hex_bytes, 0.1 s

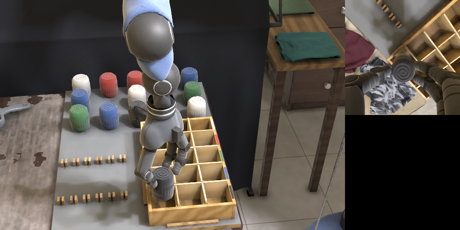R -29 812 829, -1 100 1, 63 0 78, 46, tips 0 -35 177, 15 33 178, -15 33 178. Camera 972, 0 61 79, 100 1 0

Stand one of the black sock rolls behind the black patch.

7FE8068A18008007FFCBB800800800800800800800800800
